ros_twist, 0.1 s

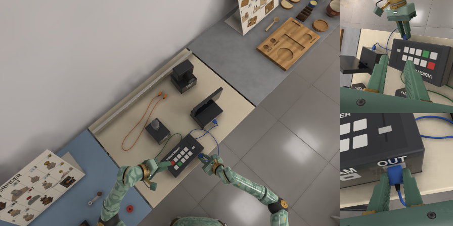R 610 40 888, 53 54 -66, 72 -69 1, 20. L 530 232 1130, 27 -71 -65, -48 48 -73, 26. Base. Camera 441 175 2129, 33 5 -94, 4 -100 -4

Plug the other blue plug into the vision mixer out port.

right_twist: {linear: {x: -0.005, y: -0.005, z: 0.000}, angular: {x: 0.00, y: 0.00, z: 0.00}}
right_gripper: {position: 0.000}
left_twist: {linear: {x: 0.000, y: 0.000, z: 0.000}, angular: {x: 0.00, y: 0.00, z: 0.00}}
left_gripper: {position: 0.026}
cmd_vel: {linear: {x: 0.000, y: 0.000}, angular: {z: 0.00}}
